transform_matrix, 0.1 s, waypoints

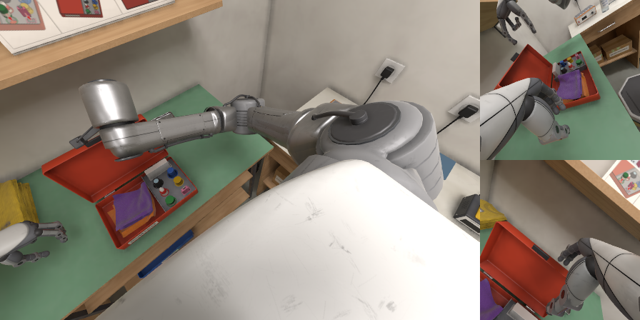R 595 13 284, 16 3 -99, 98 15 16, 84, tips 10 0 134, 26 101 135, 7 101 135, -11 43 71. L 483 328 144, 0 0 -100, -37 93 0, 30, tips 15 -27 134, 25 -74 135, 7 -74 135, -11 -43 71. Base. Head -40 60. Camera 107 -40 712, 39 -33 -86, -64 -77 0
right matrix: -0.151 0.976 0.155 0.595 0.989 0.149 0.026 0.013 0.003 0.157 -0.988 0.284; gripper: 0.084; thumb: 0.010 0.000 0.134; index: 0.026 0.101 0.135; middle: 0.007 0.101 0.135; ring: -0.011 0.043 0.071
left matrix: -0.930 -0.366 -0.001 0.483 -0.366 0.930 0.004 0.328 -0.001 0.004 -1.000 0.144; gripper: 0.030; thumb: 0.015 -0.027 0.134; index: 0.025 -0.074 0.135; middle: 0.007 -0.074 0.135; ring: -0.011 -0.043 0.071
base: 0.000 0.000 0.000
head: -0.695 1.040

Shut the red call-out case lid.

right matrix: -0.184 0.970 0.158 0.623 0.983 0.182 0.026 0.014 -0.004 0.160 -0.987 0.286; thumb: 0.010 0.001 0.134
left matrix: -0.931 -0.366 -0.001 0.482 -0.366 0.931 0.004 0.326 -0.001 0.004 -1.000 0.143; index: 0.025 -0.073 0.135
head: -0.687 1.037
